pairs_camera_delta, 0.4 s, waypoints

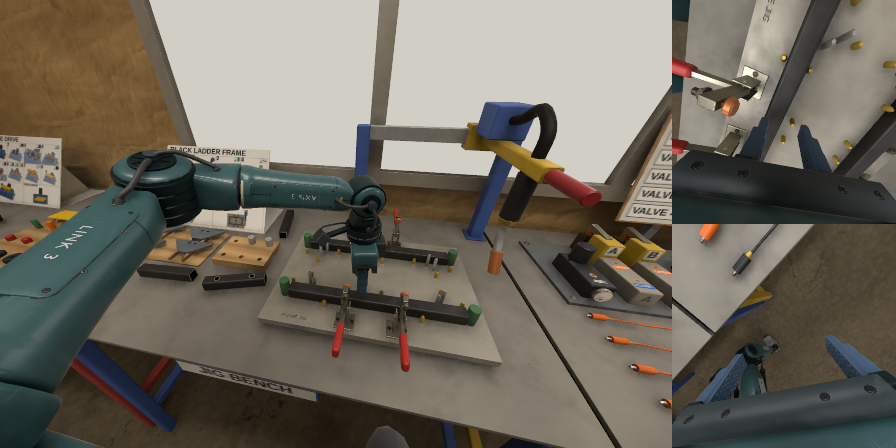R 518 342 193, 0 84 55, 76 36 -55, 110. L 56 126 509, 3 84 54, 1 -54 84, 41. Base. Camera 464, 0 -84 -54

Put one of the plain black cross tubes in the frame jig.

R: position x=+0 y=+0 z=+0 | L: position x=-81 y=-26 z=+45 rotation rx=+0.7 ry=-19.7 rz=-17.1 grip=+3
